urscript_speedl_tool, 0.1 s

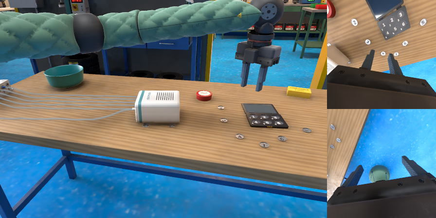R 343 137 252, 0 100 0, 52 0 -86, 110. L 263 259 640, -1 100 0, 66 1 -75, 39. Camera 408, -1 47 88, 100 2 0

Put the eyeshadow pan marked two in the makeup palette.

speedl(in_tool([0.000, 0.000, 0.000, 0.00, 0.00, 0.00]), a=5) # right
rq_move(0) # right
speedl(in_tool([0.067, 0.094, 0.080, -0.01, 0.00, -0.06]), a=5) # left
rq_move(165) # left
